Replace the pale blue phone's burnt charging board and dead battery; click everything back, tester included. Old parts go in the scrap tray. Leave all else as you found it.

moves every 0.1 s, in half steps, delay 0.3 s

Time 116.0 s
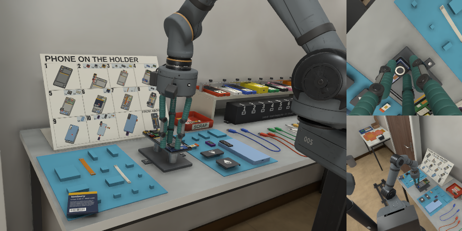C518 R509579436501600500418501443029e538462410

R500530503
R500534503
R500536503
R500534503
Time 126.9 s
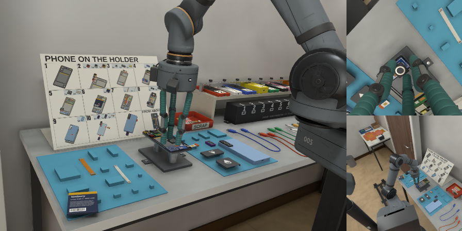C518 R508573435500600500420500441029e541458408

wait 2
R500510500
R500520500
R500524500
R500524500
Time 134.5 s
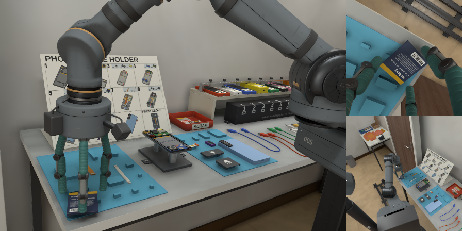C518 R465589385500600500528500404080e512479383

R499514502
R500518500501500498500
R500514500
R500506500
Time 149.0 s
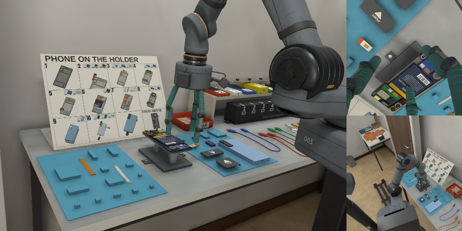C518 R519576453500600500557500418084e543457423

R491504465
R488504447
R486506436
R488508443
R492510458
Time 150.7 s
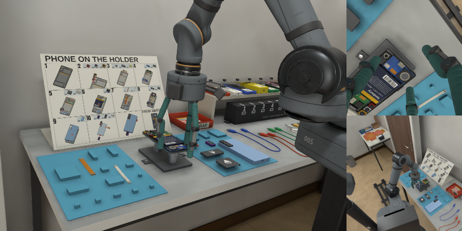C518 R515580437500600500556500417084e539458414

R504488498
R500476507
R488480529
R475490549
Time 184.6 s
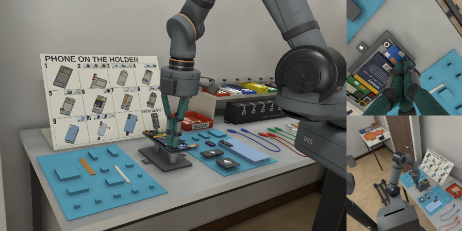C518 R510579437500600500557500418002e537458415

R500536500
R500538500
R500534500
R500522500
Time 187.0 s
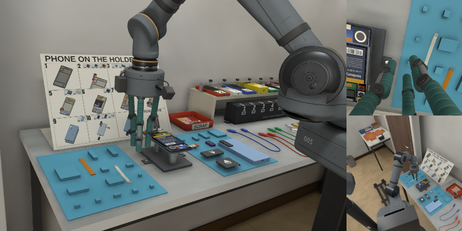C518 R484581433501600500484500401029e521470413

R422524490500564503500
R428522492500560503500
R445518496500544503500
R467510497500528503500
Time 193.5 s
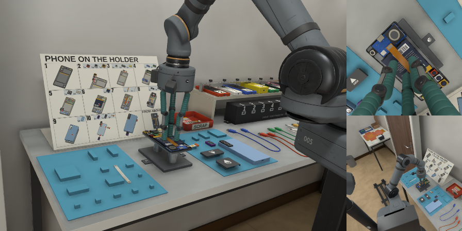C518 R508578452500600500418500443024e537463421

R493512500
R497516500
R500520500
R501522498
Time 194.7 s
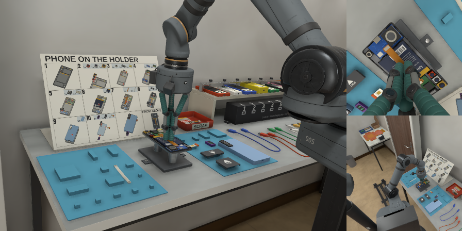C518 R507579451500600500418500443002e536465422

R501480498
R501492498
hold
hold
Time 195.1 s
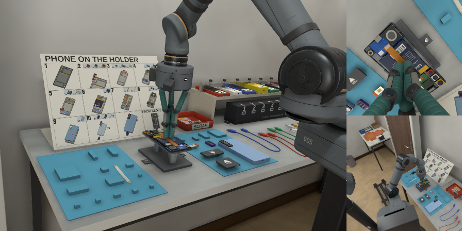C518 R507576451500600500418500443002e537463420

R490500490500500500522
R476500476
R457504457
R444512442
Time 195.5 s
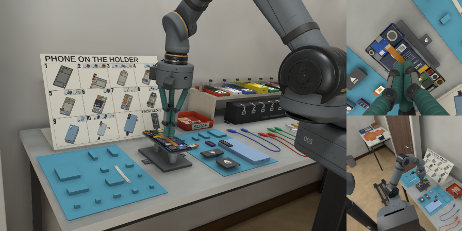C518 R506576450501600499418500443005e537463420

R436526433
R431540429
R431546432500500503500
R436546436
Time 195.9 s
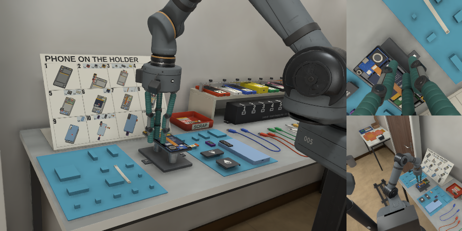C518 R493580437501600500418501443024e530466413

R452534451
R472522471
R487510487
hold
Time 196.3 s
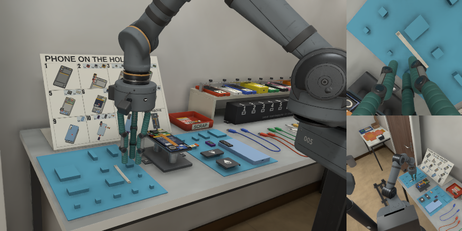C518 R482589425501600500418501443024e520474407

hold
hold
R499510502500502500500
R499518502500504500500
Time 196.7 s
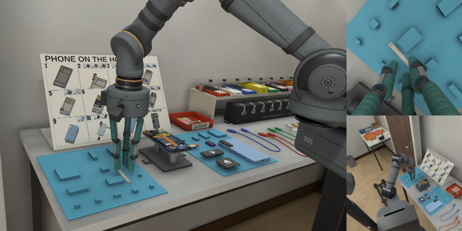C518 R481590423500600500418500443024e519475406

R498522503500504500500
R499520502500504500500
R500516500
R500512500
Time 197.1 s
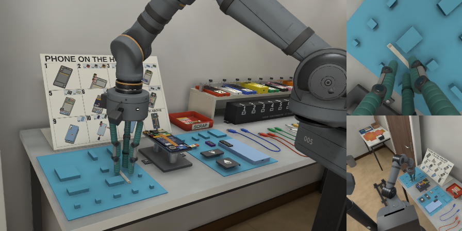C518 R480593424500600500417500445024e518477407

hold
R499510502500500500486
hold
hold
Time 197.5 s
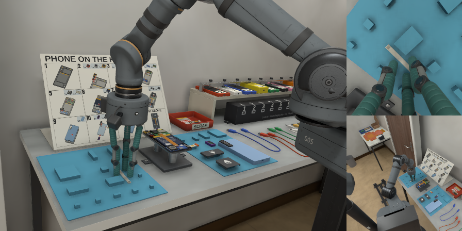C518 R480595424500600500416500446024e517478407

R497508500
hold
hold
R497508500502500501493
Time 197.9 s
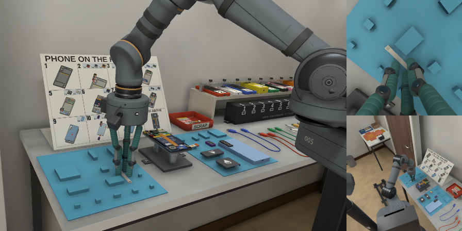C518 R481595423501600500416500446016e517479407

hold
hold
hold
hold
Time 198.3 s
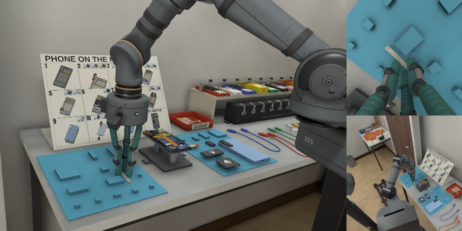C518 R480595423501600500416501446015e517479407

R499494502
R500480503
R510470510
R523468520500498500500
R539462541
R557456554498498499500
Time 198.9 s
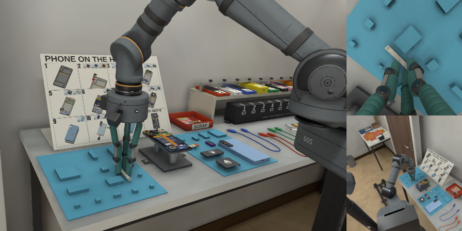C518 R481591424500600501416500446015e519476406

R565452560
R562454560
R554466552501498498500
R547478547
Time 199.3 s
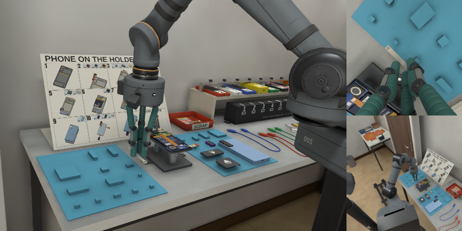C518 R492582435499600500417499445015e528467412

R554490552500498497500
R562498558500498497500
R551502549
R532502530
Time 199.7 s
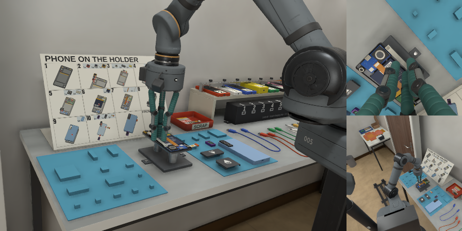C518 R504576446500600500417500444015e536462417

R515500514
R504500505
hold
hold
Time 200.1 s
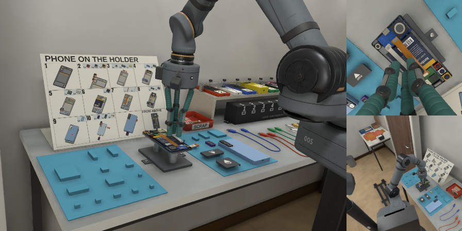C518 R511576454500600500418500443015e539461422

R498508499500498500500e498508499
R500514497498498499510e497516498
R500514497e495508504
R498512499e496506502
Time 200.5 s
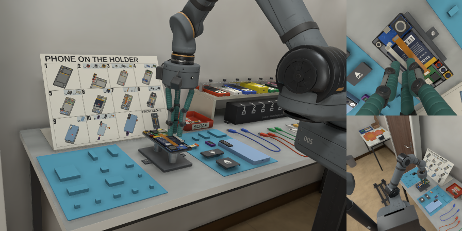C518 R511577454500600500418500443015e539462422

Re498502503
hold
hold
hold
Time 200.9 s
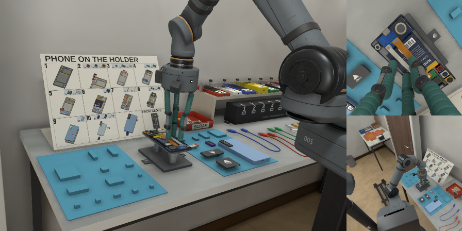C518 R511579454501600499418500442025e538464423

hold
hold
R499506502501500498493
hold
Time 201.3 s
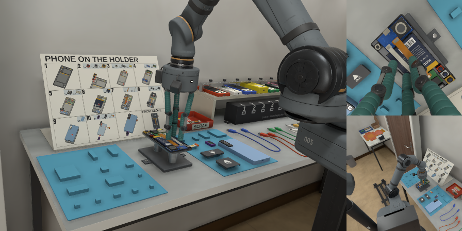C518 R511579454500600499418500442025e538463423

hold
hold
hold
R502504501
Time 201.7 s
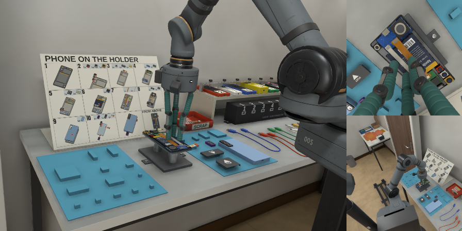C518 R511579454501600499418500442019e538464423

R502498501
R502494501
R500490500
R500488500502500501482
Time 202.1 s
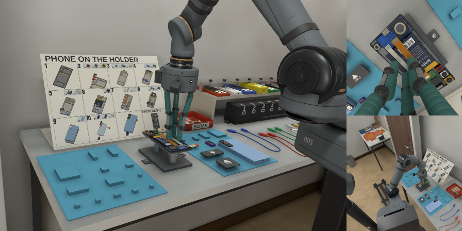C518 R511579454501600499418500442018e538463423

R505494504
R508502506500502500500
R506510505
R502516501
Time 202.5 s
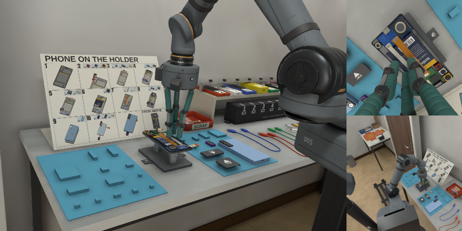C518 R511577454500600500418500442015e539462422

R500520500
R500522500
R500526500
R500534500
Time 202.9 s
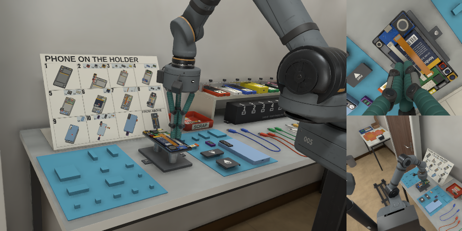C518 R512579455500600500418500443002e539464424

hold
hold
R500520500
R500506500
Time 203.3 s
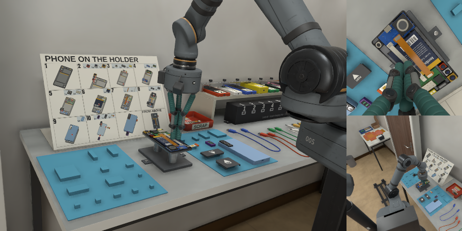C518 R512580455499600500418499443002e539464424

R500490500
R500478500
R500478500
hold
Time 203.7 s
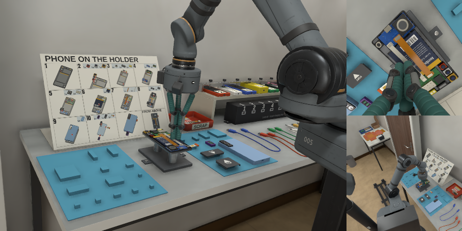C518 R512579455501600500418500443002e539463423

hold
hold
R515500497500500500540
R533500490500500500540
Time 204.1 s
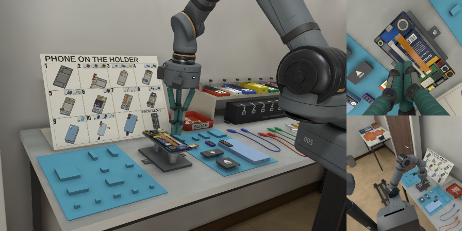C518 R512576455501600500418500443002e540462422

R556500483500500500540
R576500477500500500540
R581502477500500500540
R577506479500500500540
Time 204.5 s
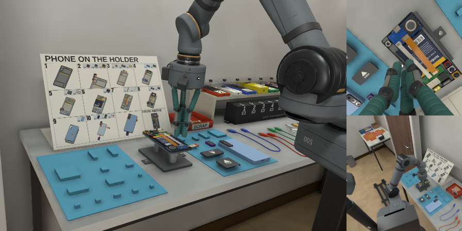C518 R519576453500600500418500443018e544460421

R559512482498500499535
R545522487500500497500
R547538488
R555548484
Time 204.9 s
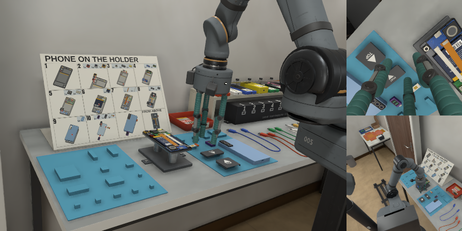C518 R535578448499600500418499443053e552456418

R548542487
R532528492
R514512495
R504504498
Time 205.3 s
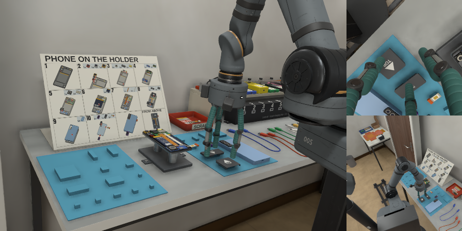C518 R546586446500600500418500443070e555459423

hold
hold
R500508500
R501516498
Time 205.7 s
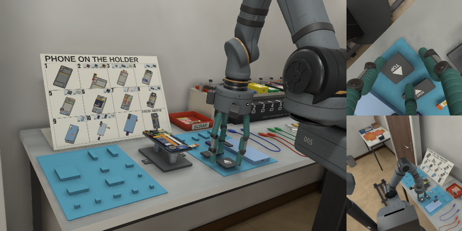C518 R548588445500600500418500443070e556460424

R500516500
R500512500
R500508500
hold
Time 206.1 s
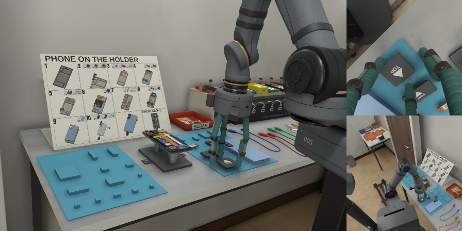C518 R548591445500600500418500443070e555461426

R500500500
R500500500500500500486
R500500500
hold
hold
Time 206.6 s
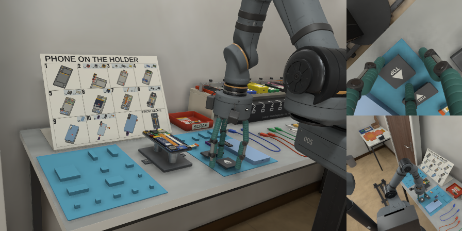C518 R548592445500600500418500443070e555462427

hold
hold
hold
R500500500500500500507
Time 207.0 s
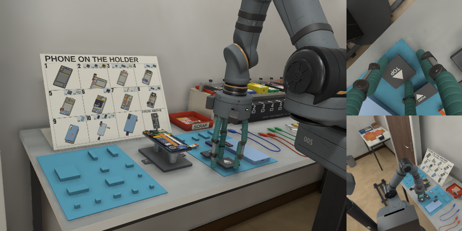C518 R548592445500600500418500443059e555462427

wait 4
R497486500
R489472504
R466456512
R441446520
R426448527
R420456529
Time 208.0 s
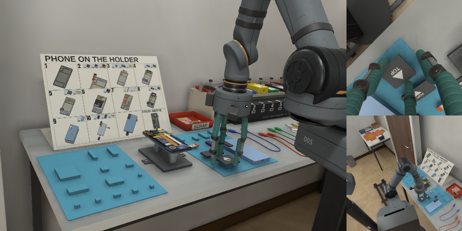C518 R546587446500600500418500443059e554459423

R418474531
R413488531
R405496535
R399498536500500503500
